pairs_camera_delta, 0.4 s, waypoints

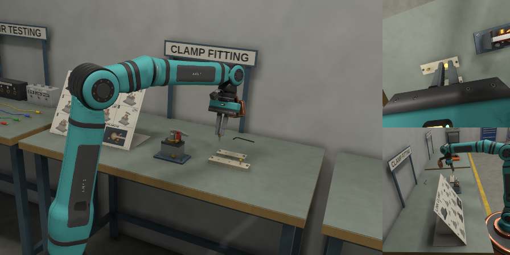R 110 19 1413, -17 98 8, -90 -19 40, 10. Camera 1482, 5 -94 -34

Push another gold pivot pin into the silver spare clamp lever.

position x=-82 y=-18 z=-10 rotation rx=+26.2 ry=+5.1 rz=-11.7 grip=-10
